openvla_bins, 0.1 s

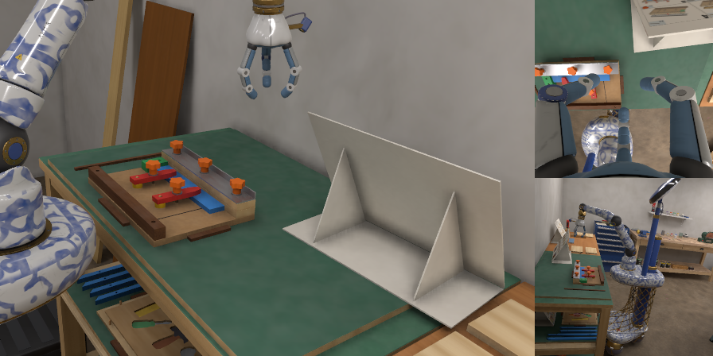R 3 -181 1098, 1 89 45, 9 45 -89, 63, tips 0 -46 147, 30 17 147, -32 18 147. Base. Camera 593, 8 -92 -39

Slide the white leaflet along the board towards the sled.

138 132 122 130 107 112 85 128 130 128 130 129 128 126 129 128 128 128 128
